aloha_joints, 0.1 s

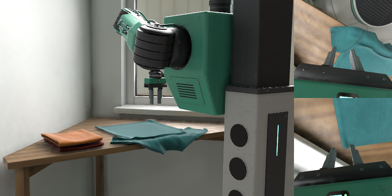R joints 92 33 -99 81 93 -82 48, 680 -190 113, 0 0 -100, -1 100 0, 37. L joints 107 -17 -111 88 109 -66 114, 411 -223 114, 0 1 -100, -29 96 1, 37. Torso joints 530. Base. Camera -809 863 347, 82 -55 -12, -56 -83 1
[1.862, -0.295, -1.940, 1.532, 1.897, -1.156, 1.998, 0.33, 1.597, 0.570, -1.732, 1.419, 1.616, -1.427, 0.830, 0.34, 0.530, 0.000, 0.000, 0.000]

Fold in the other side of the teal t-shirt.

[1.823, -0.341, -1.966, 1.464, 1.882, -1.142, 2.035, 0.33, 1.566, 0.548, -1.735, 1.370, 1.597, -1.403, 0.821, 0.34, 0.530, 0.000, 0.000, 0.000]
